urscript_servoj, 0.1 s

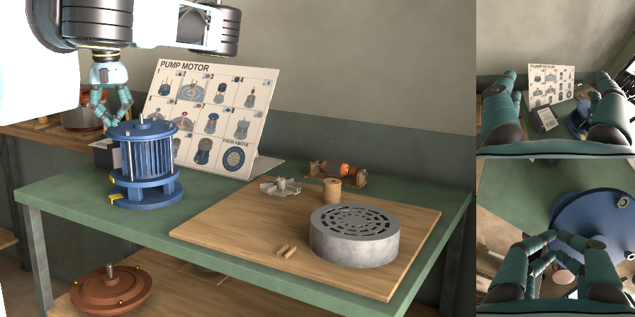R joints 80 6 -87 98 -100 93 -34, 366 71 187, 1 1 -100, 58 -82 0, 0, tips 19 -5 129, 19 8 129, -19 6 130, -19 -6 130. L joints -1 22 55 127 -81 85 -108, 413 367 403, 80 -60 -7, -55 -77 32, 112, tips 19 66 131, 19 -66 131, -19 -66 131, -19 66 131. Torso joints 773. Base. Camera -441 -784 472, 80 51 -32, 54 -84 -1
servoj([1.4008, 0.1069, -1.5208, 1.7174, -1.7467, 1.6182, -0.5864]) # right
rq_move(255) # right
set_thumb([0.019, -0.005, 0.129]) # right
set_index([0.019, 0.008, 0.129]) # right
set_middle([-0.019, 0.006, 0.130]) # right
set_ring([-0.019, -0.006, 0.130]) # right
servoj([-0.0209, 0.3786, 0.9634, 2.2224, -1.4213, 1.4813, -1.8846]) # left
rq_move(0) # left
set_thumb([0.019, 0.066, 0.131]) # left
set_index([0.019, -0.066, 0.131]) # left
set_middle([-0.019, -0.066, 0.131]) # left
set_ring([-0.019, 0.066, 0.131]) # left
set_torso([0.773])
set_base([0.000, 0.000, 0.0000])

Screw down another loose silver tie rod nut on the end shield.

servoj([1.3577, 0.0624, -1.4998, 1.6857, -1.7813, 1.6532, 0.0174]) # right
set_thumb([0.019, 0.002, 0.126]) # right
set_index([0.019, -0.006, 0.123]) # right
set_middle([-0.019, -0.009, 0.122]) # right
set_ring([-0.019, 0.009, 0.122]) # right
servoj([-0.0190, 0.3817, 0.9644, 2.2204, -1.4200, 1.4819, -1.8824]) # left
set_torso([0.772])
set_base([0.000, 0.000, 0.0002])
